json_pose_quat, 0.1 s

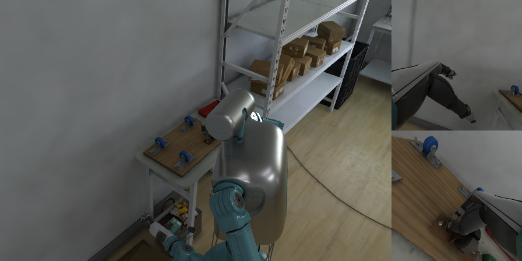R 308 -536 50, -1 0 -100, 92 -39 -1, 3, tips 15 33 125, 16 58 126, 6 44 74. L 361 184 162, 33 -82 -47, -91 -13 -40, 96, tips 15 12 123, 21 -106 124, 4 -106 125. Base. Camera 12 957 1316, 19 -76 -63, -97 -24 0
{"right": {"position": [0.308, -0.536, 0.050], "rotation": [0.003, -0.832, -0.554, 0.001], "gripper": 0.003, "thumb": [0.015, 0.033, 0.125], "index": [0.016, 0.058, 0.126], "middle": [0.006, 0.044, 0.074]}, "left": {"position": [0.361, 0.184, 0.162], "rotation": [0.184, 0.578, -0.632, 0.483], "gripper": 0.096, "thumb": [0.015, 0.012, 0.123], "index": [0.021, -0.106, 0.124], "middle": [0.004, -0.106, 0.125]}, "base": [0.000, 0.000, 0.000]}

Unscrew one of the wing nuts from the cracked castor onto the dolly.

{"right": {"position": [0.317, -0.542, 0.045], "rotation": [0.002, -0.832, -0.555, 0.001], "gripper": 0.000, "thumb": [0.015, 0.038, 0.124], "index": [0.016, 0.058, 0.125]}, "left": {"position": [0.362, 0.183, 0.162]}}
